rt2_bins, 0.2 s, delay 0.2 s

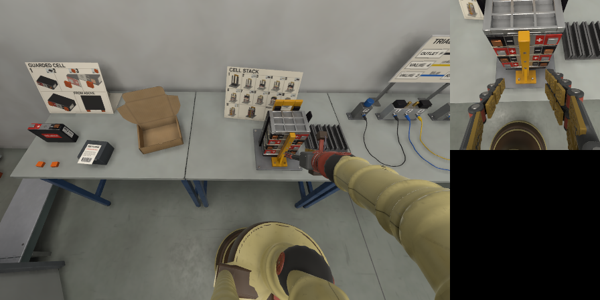R 434 -27 265, 59 10 -80, 17 -98 0, 70. Base. Camera 39 203 896, 50 9 -86, 17 -98 0

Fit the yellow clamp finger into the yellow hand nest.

1 128 128 128 128 128 128 121 128 128 128
